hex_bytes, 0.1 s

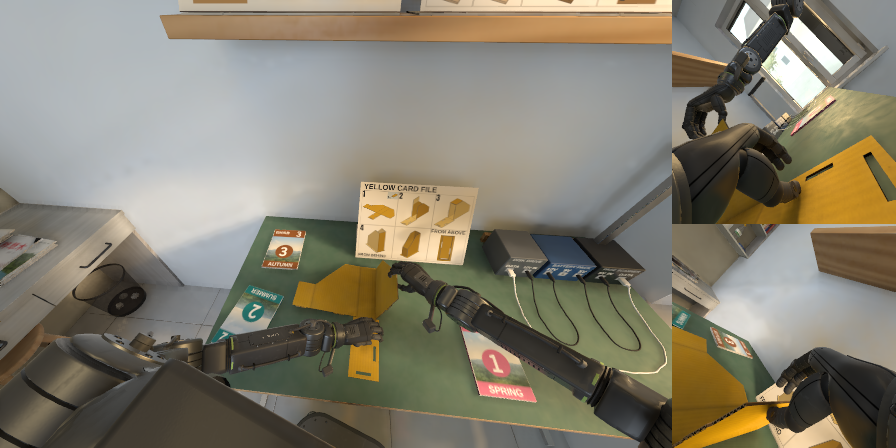R 175 578 354, -31 85 43, -50 -53 68, 24, tips 12 21 105, 18 58 105, 3 58 105, -10 58 102, -24 60 92. L 112 710 232, 57 82 10, -80 57 -15, 22, tips 12 -23 105, 18 -57 105, 3 -58 105, -10 -58 102, -23 -60 92. Base. Head 22 44. Camera 735, 0 70 71, 100 0 0

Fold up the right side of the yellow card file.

8B88998627FC8107F7B2C80080080080080080080080080080080080080080080080080080080080080093B800800800800800800800800800800800800800800800800800800800800
